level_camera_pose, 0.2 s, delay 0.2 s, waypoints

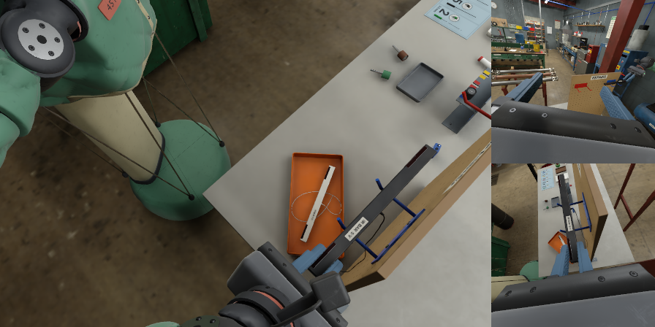R 52 446 60, 52 69 50, 68 1 -73, 17. L 318 255 641, 34 7 -94, -94 10 -33, 110. Camera 981, -9 91 40, 100 10 0
R513612265552569550568501427017 L579564410534507406406510467110

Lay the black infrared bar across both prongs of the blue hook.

R514615264554568550568500427001 L579564411534507406406510467110
